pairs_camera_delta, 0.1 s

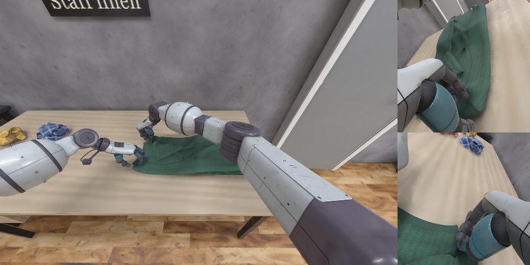R -315 41 851, 4 74 67, -95 -18 25, 0, tips 22 54 151, 30 65 153, 7 65 153. L -355 165 728, 5 72 69, -91 32 -27, 41, tips 21 -27 153, 30 -89 155, 5 -89 154. Base. Head 0 43. Camera 1451, 0 -73 -68

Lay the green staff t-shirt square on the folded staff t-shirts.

R: position x=+0 y=+0 z=+0 thumb thumb_x=+4 thumb_y=+31 thumb_z=-16 index index_x=-1 index_y=-21 index_z=-11 middle middle_x=+0 middle_y=-9 middle_z=-4 | L: position x=+3 y=+1 z=+3 rotation rx=+0.2 ry=+0.3 rz=-0.4 grip=-1 thumb thumb_x=+0 thumb_y=+0 thumb_z=+0 index index_x=+1 index_y=-1 index_z=+0 middle middle_x=+0 middle_y=+0 middle_z=+0 | base forward=+0 left=+0 turn_left=+0.0 | head pan=+0.0 tilt=-0.1
